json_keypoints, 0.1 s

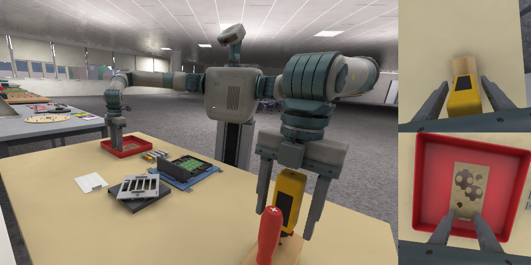R 509 -429 21, 0 0 -100, 19 98 0, 46. L 761 364 131, 0 0 -100, 25 97 0, 77. Base. Camera 1103 350 376, -85 -44 -27, -47 88 5
{"right": {"points": [509.1, -428.7, 140.9, 502.8, -461.2, 20.9, 515.1, -396.5, 20.9]}, "left": {"points": [761.0, 363.6, 251.2, 772.9, 410.6, 131.3, 748.8, 316.7, 131.2]}, "base": [0.0, 0.0, 0.000]}

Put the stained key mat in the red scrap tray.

{"right": {"points": [510.5, -428.0, 172.7, 503.8, -460.3, 52.7, 516.6, -395.8, 52.7]}, "left": {"points": [760.9, 363.8, 251.4, 772.8, 410.6, 131.4, 748.7, 316.8, 131.5]}}
